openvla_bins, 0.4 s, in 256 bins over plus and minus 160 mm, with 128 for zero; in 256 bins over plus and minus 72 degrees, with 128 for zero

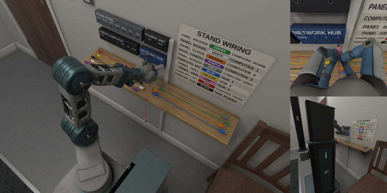R 51 -144 1070, 49 -22 84, 36 93 3, 8, tips 0 -13 158, 21 0 125, 0 14 159, -14 0 159. Base. Camera 1693, 0 -61 -80

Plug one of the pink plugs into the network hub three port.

128 128 128 128 128 128 0 128 128 128 128 128 128 128 128 128 128 128 128 128 128 128
